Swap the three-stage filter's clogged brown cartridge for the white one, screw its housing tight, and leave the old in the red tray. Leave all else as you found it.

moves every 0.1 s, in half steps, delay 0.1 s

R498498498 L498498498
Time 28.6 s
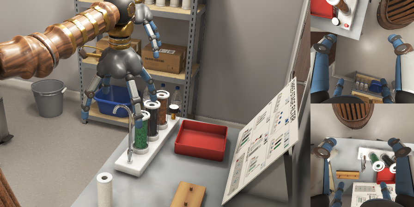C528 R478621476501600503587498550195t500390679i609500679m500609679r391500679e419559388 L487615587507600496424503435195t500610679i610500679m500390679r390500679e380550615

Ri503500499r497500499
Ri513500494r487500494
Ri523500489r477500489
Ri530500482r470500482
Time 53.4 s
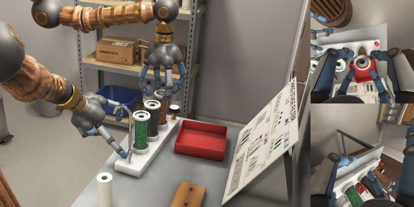C528 R465661513545572553575437520056t500462679i646500657m500538679r354500656e430552390 L510634531500600500492500600073t500546679i547500679m500454679r454500679e409574556

L498498500500598500500
Rr502495503 L498498500500596500500
Rr503495503 L498498500500588500500e513488535
Rr507495506 L496500497500578500500
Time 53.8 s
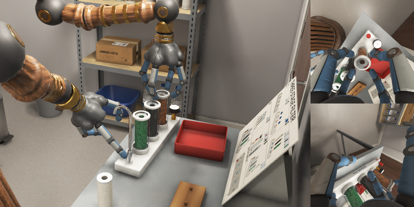C528 R465661514545572553575437520056t500462679i646500657m500538679r352500656e430552390 L510634531500600500561500579073t500546679i547500679m500454679r454500679e411573563

Rr508495507 L498508500500556498500
L498516500500536500500
L496512499500518500500
hold
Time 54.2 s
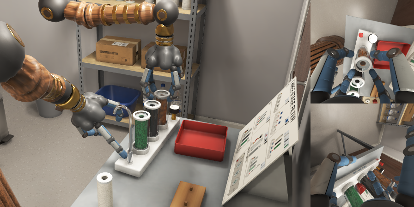C528 R465661513545572553575437520056t500462679i646500657m500538679r354500657e430552390 L510637531500600500583500556073t500546679i547500679m500454679r454500679e412572566

hold
hold
L498498500t500495500i494500500m500505500r505500500
Lt500489500i488500500m500510500r511500500
Lt500488500i487500499m500511500r512500500
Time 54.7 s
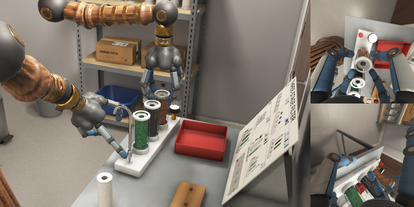C528 R465661513545572553575437520056t500462679i646500657m500538679r354500658e430552390 L510637531500600500582500557067t500543679i544500679m500456679r456500679e411572566

Lt500490500i494500499m500511500r511500500
Lt500499500i494500500m500505500r499500500
Lt500493497i491500497m500509497r511500496
Lt500479489i472500485m499528485r531500484
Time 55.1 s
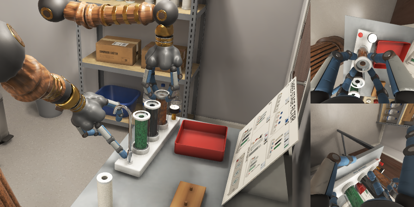C528 R465661513545572553575437520056t500462679i646500657m500538679r354500658e430552390 L510637531500600500582500557051t500536679i533500679m500465679r462500680e411572566

Lt500467481i458500472m500543472r547500471
L498498498500494500500t500465479i456500469m500546468r549500467
L496498497500480500500t500464478i454500467m500548466r551501465
L496500499500464500500i453500466m498548465
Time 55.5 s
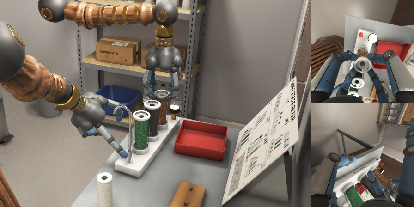C528 R465661513545572553575437520056t500462679i646500657m500538679r354500658e430552390 L510637531500600500580500560048t500533678i532500678m501466678r464499678e411572566

L496498499500448500500
L498498498500430500500r551502464
L498498498500414500500
L498498500500406500500
